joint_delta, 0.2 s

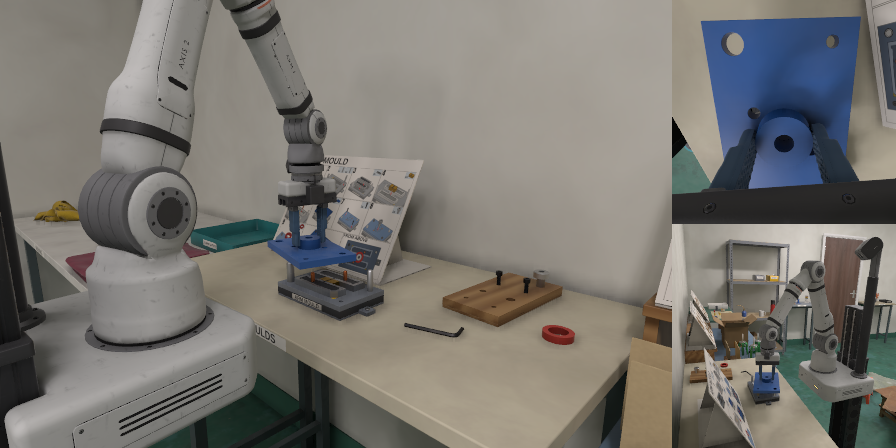R joints -12 14 130 0 36 -61, 435 78 119, 0 0 -100, 96 -29 0, 48. Torso joints 522. Camera -190 -587 344, 71 67 -21, 68 -73 -2

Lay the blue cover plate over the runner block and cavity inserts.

R553494508498500316488
